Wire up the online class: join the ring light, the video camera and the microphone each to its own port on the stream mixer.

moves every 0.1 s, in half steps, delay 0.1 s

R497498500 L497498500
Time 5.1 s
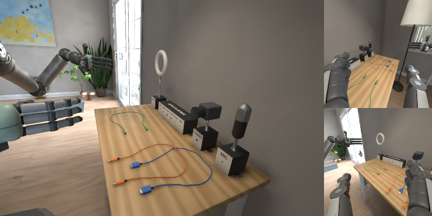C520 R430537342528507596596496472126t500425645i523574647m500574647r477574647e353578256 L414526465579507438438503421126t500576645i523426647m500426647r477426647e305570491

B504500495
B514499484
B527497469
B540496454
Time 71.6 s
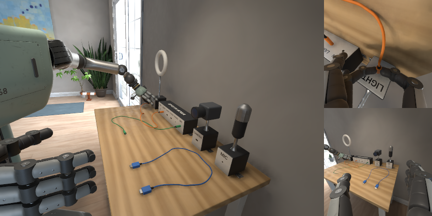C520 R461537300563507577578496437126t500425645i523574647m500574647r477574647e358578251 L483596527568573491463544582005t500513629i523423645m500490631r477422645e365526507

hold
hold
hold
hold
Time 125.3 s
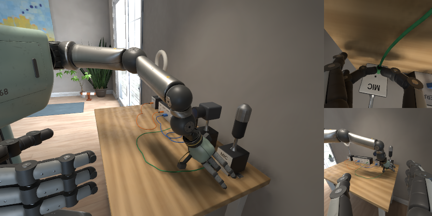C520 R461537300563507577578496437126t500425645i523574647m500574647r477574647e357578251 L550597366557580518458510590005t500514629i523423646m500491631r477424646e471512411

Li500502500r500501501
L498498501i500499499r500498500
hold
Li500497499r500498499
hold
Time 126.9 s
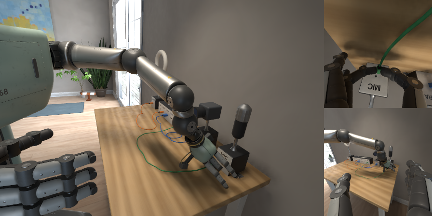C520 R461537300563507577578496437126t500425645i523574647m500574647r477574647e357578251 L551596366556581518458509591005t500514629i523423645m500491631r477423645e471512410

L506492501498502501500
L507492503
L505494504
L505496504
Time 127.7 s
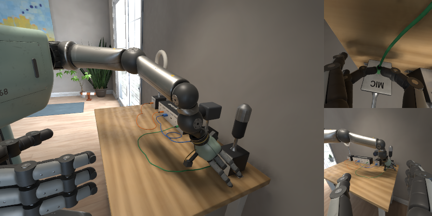C520 R461537300563507577578496437126t500425645i523574647m500574647r477574647e357578251 L555595366556581517459509591005t500514629i523423645m500491631r477423645e471512409

L505498507
L505498504
L505498504t500485490m500522484
L506496505t500483488m500525480
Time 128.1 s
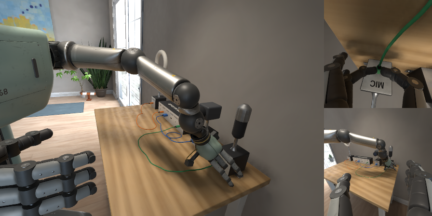C520 R461537300563507577578496437126t500425645i523574647m500574647r477574647e357578251 L555595367556581517459509591005t500514629i523423645m500491631r477423645e471512409

L506496505500502500500t500481486m500528476
L500498503500500500500t500479483m500532471
Lt500477482m500533469
hold
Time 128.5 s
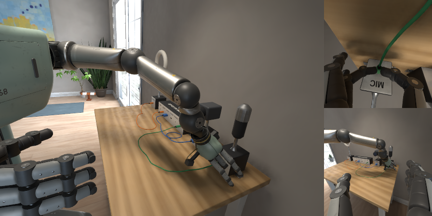C520 R461537300563507577578496437126t500425645i523574647m500574647r477574647e357578251 L556595367556581517459509591005t500514629i523423645m500491631r477423645e471512409

hold
Lm500533468
L500498503
Lt500477480m500534466
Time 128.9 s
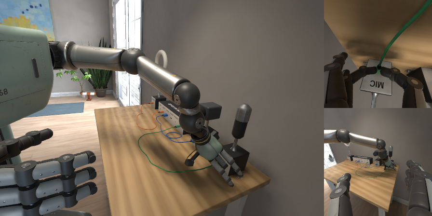C520 R461537300563507577578496437126t500425645i523574647m500574647r477574647e357578251 L555595367556581517459509591005t500514629i523423645m500491632r477423645e471512409

hold
L502496503
hold
L503496505
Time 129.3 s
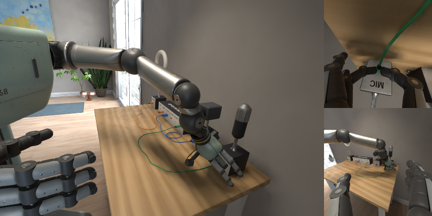C520 R461537300563507577578496437126t500425645i523574647m500574647r477574647e357578251 L555595367556581517459509591005t500514629i523423645m500491631r477423645e471512409

L506498505
hold
L506496505
L507496507
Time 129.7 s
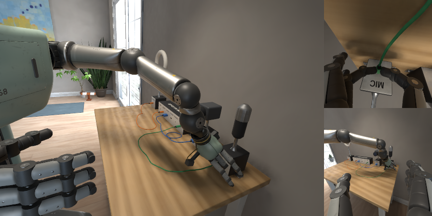C520 R461537300563507577578496437126t500425645i523574647m500574647r477574647e357578251 L556595367555582517459509591005t500514629i523423645m500491631r477423645e471512409

L509496506
L506498505
L506496505
hold
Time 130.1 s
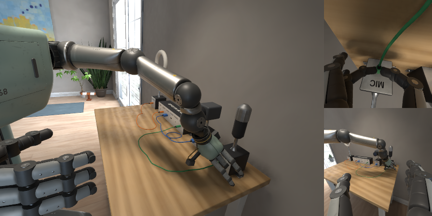C520 R461537300563507577578496437126t500425645i523574647m500574647r477574647e357578251 L556595367555582517459509591005t500514629i523423645m500491631r477423645e471512408

L509496506
hold
L498498501
hold
hold
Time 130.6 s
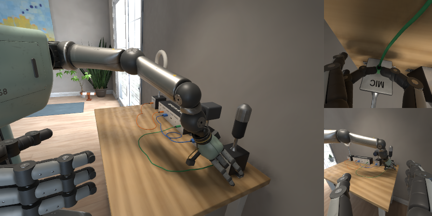C520 R461537300563507577578496437126t500425645i523574647m500574647r477574647e357578251 L556595367556581517459509591005t500514629i523423645m500491632r477423645e471512409

hold
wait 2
L500498503t500482487m500527478
L502498503t500494497m500510495
Lt500501500m500501500
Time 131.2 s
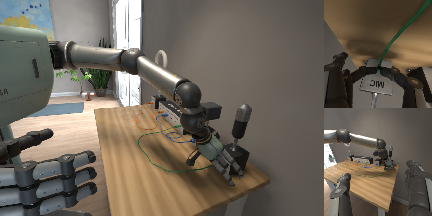C520 R461537300563507577578496437126t500425645i523574647m500574647r477574647e357578251 L556595367556581517459509591005t500514629i523423645m500491632r477423645e471512409

Lm500499500
Lt500501500
L498498501t500501500m500498500
Lt500504500m500496500
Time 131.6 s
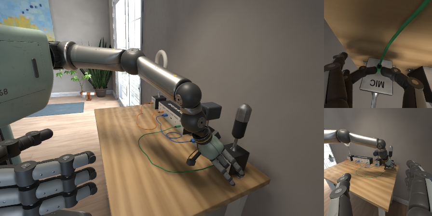C520 R461537300563507577578496437126t500425645i523574647m500574647r477574647e357578251 L557595368556581517459509591007t500515629i523423645m500490632r477423645e471512409

L496498501t500507500i500491495m500492500r500491495
L494504502500502500500t500509499i500486492m500491499r500486492
L492508503497502500500t500505499i500486492r500483490
Lt500501499i500483489r500487491
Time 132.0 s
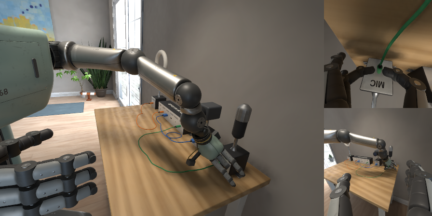C520 R461537300563507577578496437126t500425645i523574647m500574647r477574647e357578251 L556596367556581516460509591020t500521629i523414640m500483631r477414641e471513410

L498500504500500500500t500499500m500499500r500490493
Li500490493r500492494
Li500495496r500493495
Lt500497501m500502500r500495496
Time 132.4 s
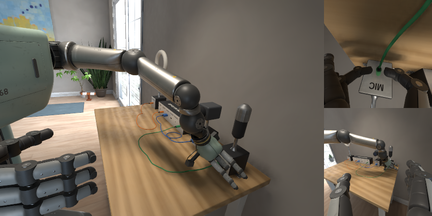C520 R461537300563507577578496437126t500425645i523574647m500574647r477574647e357578251 L556597367556581516460510591023t500521628i523399631m500481631r477401632e471513410

L498498504t500495501m500505500
L499500506t500495500i500499499m500505500
L501500504t500496500m500505500
Lt500496500m500505500
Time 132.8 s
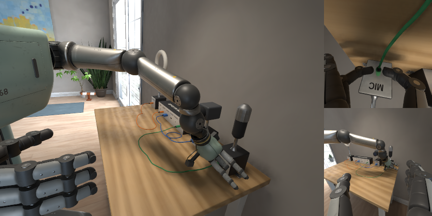C520 R461537300563507577578496437126t500425645i523574647m500574647r477574647e357578251 L556597368556581516460510591015t500517629i523400631m500485631r477397629e471513410

Lm500505500
Lt500497500m500505500
Lt500497497m500507496r500501501
Lt500488491i500501500m500520485r500505504
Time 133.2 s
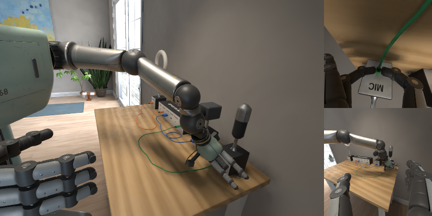C520 R461537300563507577578496437126t500425645i523574647m500574647r477574647e357578251 L556597368556581516460510591009t500515630i523400631m500489632r477397629e471513410

Lt500480484i500504503m500530473r500506505
Lt500478483i500506505m500532470r500506505
Lt500478484i500506504m500533471r500506505
Li500504503r500506505
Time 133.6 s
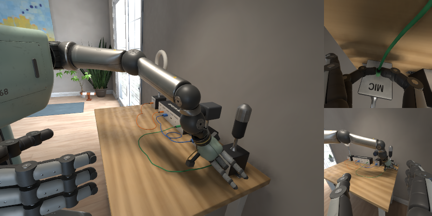C520 R461537300563507577578496437126t500425645i523574647m500574647r477574647e357578251 L557597368556581516460509591005t500513627i523406637m500490629r477403634e471513410

L500494503i500503502r500507505
L504494502i500505503m500533470r500507504
L508494504i500503502r500507504
L510494508i500503502r500507504
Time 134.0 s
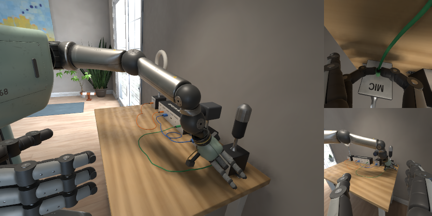C520 R461537300563507577578496437126t500425645i523574647m500574647r477574647e357578251 L557597368555582516460509591004t500513628i523411640m500490630r477411639e471513409

L513494508i500503502r500507504
L517494510i500502501r500507504
L518492512
L521492512
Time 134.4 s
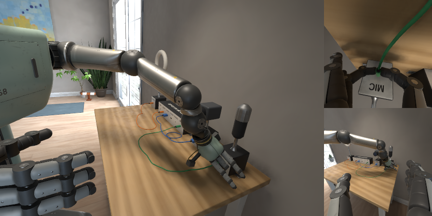C520 R461537300563507577578496437126t500425645i523574647m500574647r477574647e357578251 L557597368555582516460509591004t500513628i523414642m500491630r477419644e471514409

L524492513i500502501r500502501
L520492511
hold
L507490507i500503501
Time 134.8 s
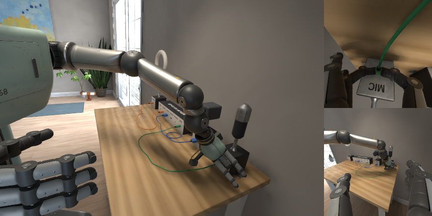C520 R461537300563507577578496437126t500425645i523574647m500574647r477574647e357578251 L560597369555582516460509591004t500513628i523416642m500491629r477421645e471514408

L506490505
hold
Li500503501r500501500
L503490505i500504502
L501492502
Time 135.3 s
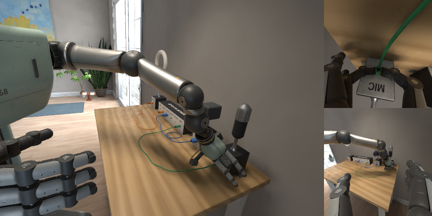C520 R461537300563507577578496437126t500425645i523574647m500574647r477574647e357578251 L560597369556582516460509591004t500513628i523420644m500491629r477422645e471514409

L498492501
L497492500
L497492500
hold
hold
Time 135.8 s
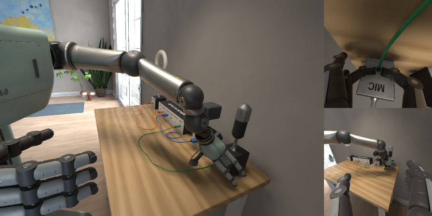C520 R461537300563507577578496437126t500425645i523574647m500574647r477574647e357578251 L560597369556581516460509591004t500513628i523422645m500491630r477422645e471514409

L494492499
hold
L494494499
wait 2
L496494501t500488493m500520487
L497494500t500500499m500501500
Lt500501500
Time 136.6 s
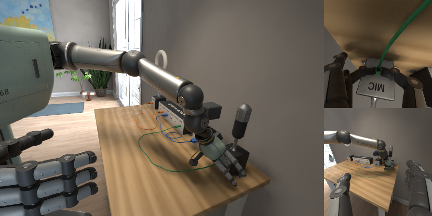C520 R461537300563507577578496437126t500425645i523574647m500574647r477574647e357578251 L560597369556581516460510591005t500513628i523422645m500491630r477422645e471514409

Lm500500499
Lt500500499m500500499
Lm500499499
Lt500503498i500498499m500495499r500498499
L494496502t500508499i500487493m500490499r500488493
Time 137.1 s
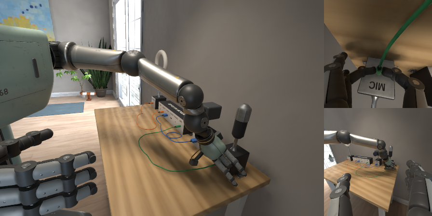C520 R461537300563507577578496437126t500425645i523574647m500574647r477574647e357578251 L560597369556581516460510591010t500516629i523422645m500489631r477422645e471514409

L483490497t500512499i500483490m500488500r500484491
L469480490500502500500t500512501i500483489m500489501r500484490
L454468483503502500500t500506501i500487491r500486490
L446458482t500501501i500490493r500490493
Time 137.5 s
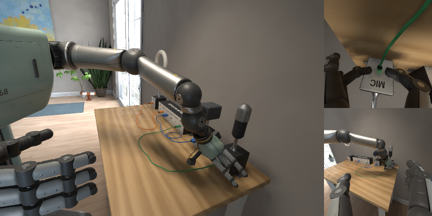C520 R461537300563507577578496437126t500425645i523574647m500574647r477574647e357578251 L555594367556581516461509592032t500527628i523406636m500477630r477407636e471510411

L449448480504500499500i500494495m500499500
L457444484506498498500r500496497e496462481
L465446488506498498500i500498498e492454479
L473456492506500498500i500497498e492458479
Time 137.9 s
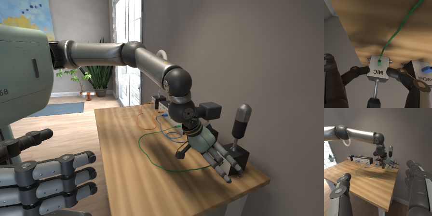C520 R461537300563507577578496437126t500425645i523574647m500574647r477574647e357578251 L545583362557580519461507592034t500527629i523401632m500475631r477398629e470502410

L479464495504500499500e492464481
L486474498504500499500i500497497e493476483
L492486499502500499500
hold
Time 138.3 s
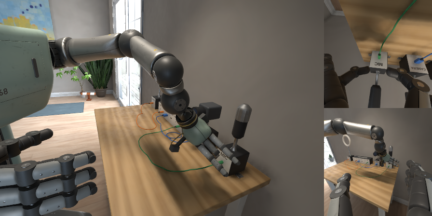C520 R461537300563507577578496437126t500425645i523574647m500574647r477574647e357578251 L542576361558579521461504592034t500527629i523398630m500475631r477397629e469496408

hold
hold
hold
hold
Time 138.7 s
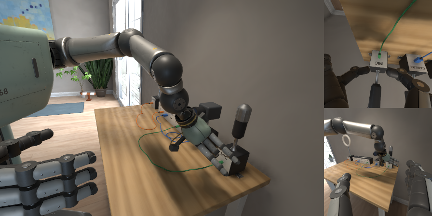C520 R461537300563507577578496437126t500425645i523574647m500574647r477574647e357578251 L542576361558579521461504592034t500527629i523398629m500475631r477397629e469496408

hold
hold
hold
hold
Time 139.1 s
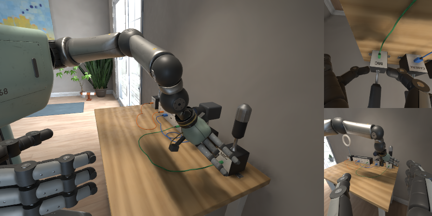C520 R461537300563507577578496437126t500425645i523574647m500574647r477574647e357578251 L542576361558579521461504592034t500527629i523398629m500475631r477397629e469496408

hold
hold
hold
hold
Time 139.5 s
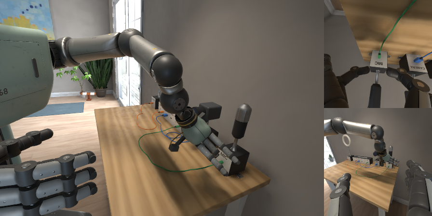C520 R461537300563507577578496437126t500425645i523574647m500574647r477574647e357578251 L542576361558579521461504592034t500527629i523398629m500475631r477397629e469496408

done
